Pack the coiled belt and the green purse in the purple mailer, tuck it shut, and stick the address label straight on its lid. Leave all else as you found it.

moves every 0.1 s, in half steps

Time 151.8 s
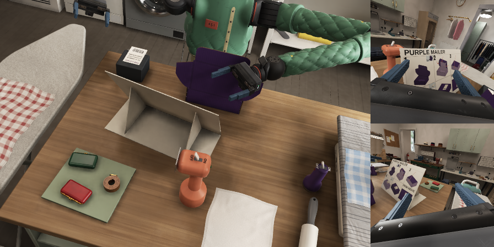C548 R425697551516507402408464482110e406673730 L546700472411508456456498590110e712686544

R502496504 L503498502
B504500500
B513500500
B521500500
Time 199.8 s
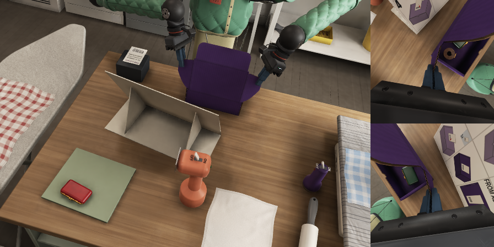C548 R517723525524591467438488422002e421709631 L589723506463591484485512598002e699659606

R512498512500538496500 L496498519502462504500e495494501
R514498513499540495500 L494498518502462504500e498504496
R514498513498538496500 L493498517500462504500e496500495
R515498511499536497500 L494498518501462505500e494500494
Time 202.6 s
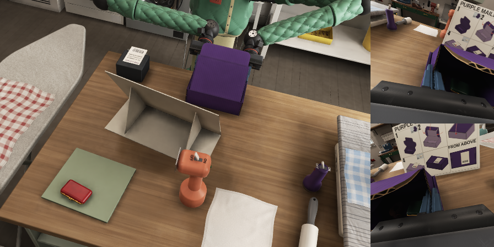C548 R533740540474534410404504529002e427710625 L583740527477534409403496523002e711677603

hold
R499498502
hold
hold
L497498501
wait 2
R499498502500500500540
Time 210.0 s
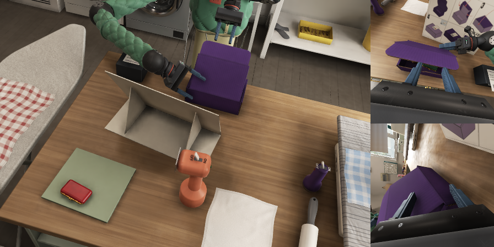C548 R535745516587546485452579462084e420737630 L557712554480567429404500527050e689643613

hold
hold
L506496501
hold
hold
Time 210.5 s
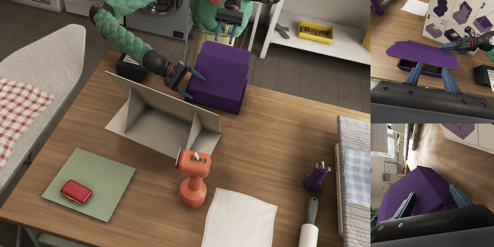C548 R535745516587546485452579462084e420737630 L558712554480567429404500527050e690643613

hold
L499500497503502499500
L498504492
L498510492504502500500
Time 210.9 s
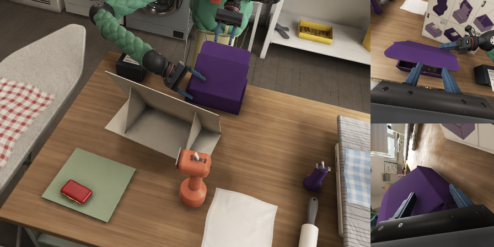C548 R535745516587546485452579462084e420737630 L557713553480568430404500528050e689644612

L499514497
R502498504 L502522504
R503498506500502500500 L503534506e491518481
R501498510502504501500 L504550505496500500500e489522475
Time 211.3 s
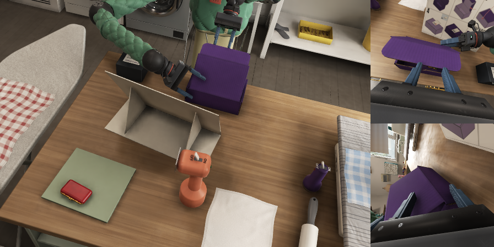C548 R535744516587546484452579463084e420737631 L557719554479569430404500528050e689646610

R500500512 L503558502493500500500e488528470
R501502510 L502558497495500501500e487532467
R505502507498498503500 L500552493496500502500e486532469
R506502506494498506500 L500546488495500501500e485532470
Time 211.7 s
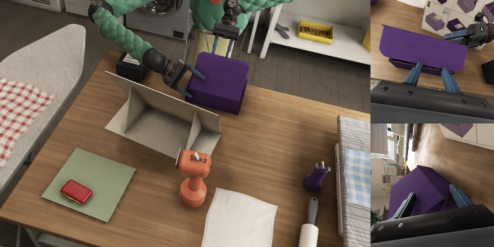C548 R534745517587546483451579463084e419736632 L557730553479566428404500528050e687650606

R508502507493498508500 L498544487495500501500e483532469
R508502507494498506500 L498538487494500503500e485532470
R506502506494498506500 L497528489492500502500
L500514493
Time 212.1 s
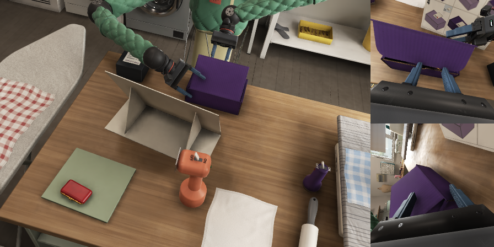C548 R534745518586548482449576460084e418735632 L556738551478562425404500528050e685655601

L501502498497500501500
hold
hold
R505500503 L499498490
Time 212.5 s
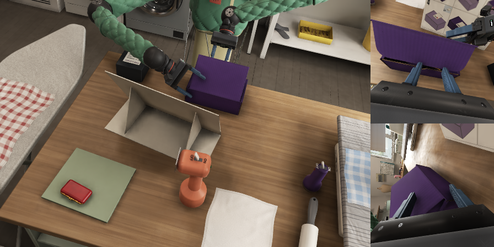C548 R535745518585549481448576460084e418735632 L556738550478562424404500528050e685655601

R506500501 L496498479
L495498476
R505502503495498504500 L497500482
R507504504492498509500 L501506491e488510488
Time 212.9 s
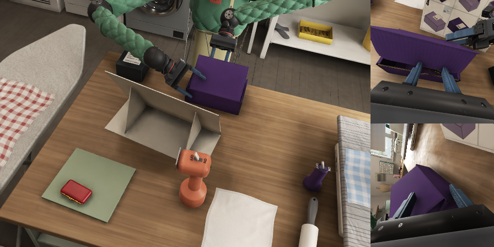C548 R535745518585549481447574458084e418735632 L555739546478562425404500528050e684657599

R507504504490500513500 L503514499e488512488
R509504505487500514500 L504518505503500499500e491514488
R508506507487500514500 L503518506508500498500
R508504507489502515500 L503512506508500498500
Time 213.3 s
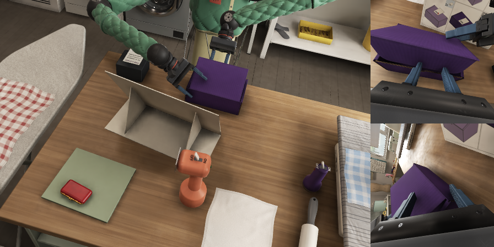C548 R536746518580555476441566453084e418732633 L555743547478565427404500528050e683657599

R506506506489502515500 L504506509508500498500
R507506504490502513500 L509492517511500497500
R507504504492502509500 L511474520514500496500
R506504506492502509500e507488492 L514454508516500496500e508478518
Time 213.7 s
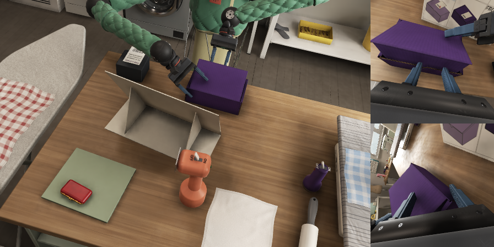C548 R536747518576559471436558450084e417728633 L557740550480571433404500529050e685656600

R506506506493502512500 L512446484519500495500
R507506504494502510500 L504466449522500494500
R506506501495500509500 L498500425522500494500
R503506499496500507500 L501524447514500496500e477528472
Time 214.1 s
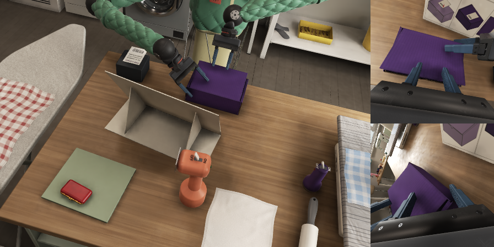C548 R537747519572561468432553449084e417725634 L557735540483581443404500529050e684655601

L507530483
R502494501 L509526508
R499482497500500500500 L507526511
R494468494 L505526507
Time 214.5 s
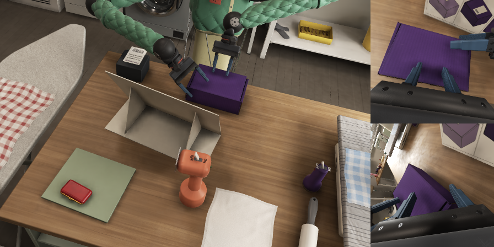C548 R536746518572562468432552449084e417724633 L558743539483582445404500529050e684658599

R488458493 L502526504
R489448496 L503518502
R492448498 L503510502
R497468501
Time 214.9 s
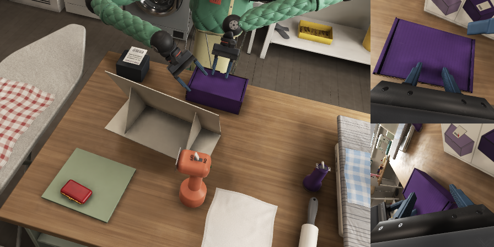C548 R534737517572562468432552449084e417721633 L558746539483582445404500529050e684659598

R502486501
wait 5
R503496502
hold
hold
hold
R493488512502506497462 L503480502501500498464e492496498
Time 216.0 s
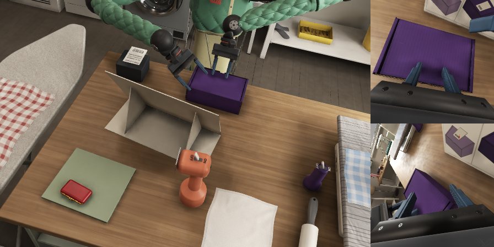C548 R534736517572562468432552449084e417720633 L558746539483582445404500529050e684659598

R483476525507514492500 L504460498501504498500e500490504
R471466541509520489500 L508452491500516500500e518502506
R466464550513526486500 L516460481499526502500e536522502
R462466552515528483500 L518470473499532502500e540532498
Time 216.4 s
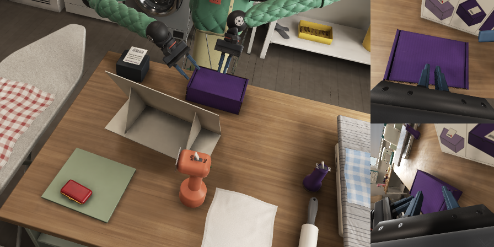C548 R529731523571559462430559460048e410717643 L559739537480582446407500536014e689658601

R461472551515528483500 L517480471500536500500e536538493
R457480549516530484500 L517486471500536500500e533542491
R456482551516530484500 L519486472502536501500e532544493
R457488554515528483500 L520484474502536501500
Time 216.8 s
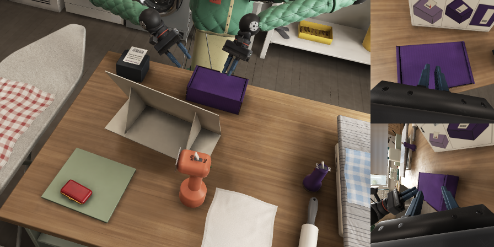C548 R518726535568554452433573487046e400714658 L563735529465582455422500562014e698665601

R457492554515528483500e467496564 L517482475499534502500
R453494553515530483500 L520482474499534502500
R454496554515530483500 L520482474499536502500
R454498554516528484500 L521486473500536500500
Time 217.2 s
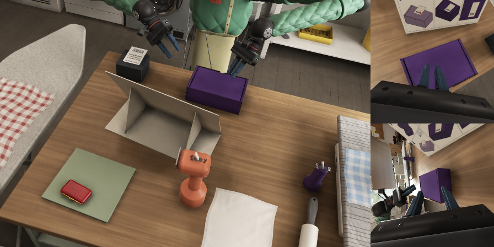C548 R508725546564551442443581509046e393713674 L567731524454582466440500580014e705674600

R453498553516528484500 L518486473500536500500
R454498552515528483500 L519484476500534500500
R454498554514530485500 L519484479500532500500
R454498554515530486500 L514488485499524502500
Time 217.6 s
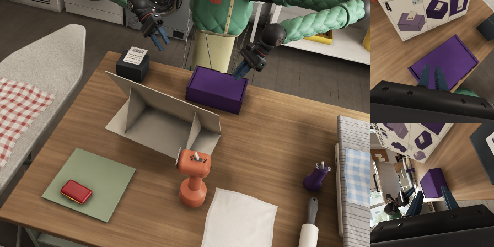C548 R497725558556551435458586530046e387715691 L571728518447582479463500593014e707683598

R453498553516528484500 L511492490499516502500
R453500553515528483500 L506494497500508500500e489506491
R452506551515530483500 Le488500493
R451512548516530484500
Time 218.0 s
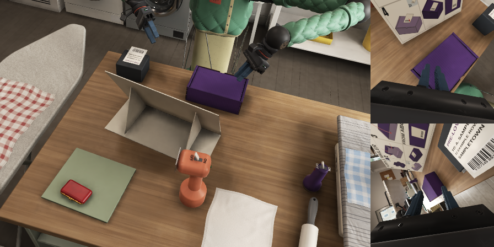C548 R486726569548552429478585547046e384718707 L572728516445582483470500595014e707685597

R450518545516530484500
R450524542515528483500
R450530542515528483500
R447536539515528486500
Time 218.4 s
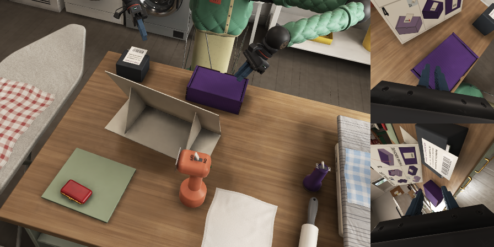C548 R474732578538554425501581559046e383722722 L572728516445582483470500595014e707685597

R453536533514526487500
R465530524511520490500
R477522516507514492500
R488510509
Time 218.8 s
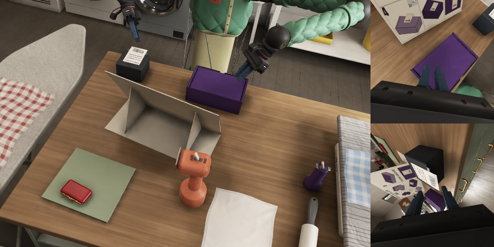C548 R466739584531558424517575564046e383725732 L572728516445582483470500595014e707685597

R498500503501502498500
hold
hold
hold
R508506491
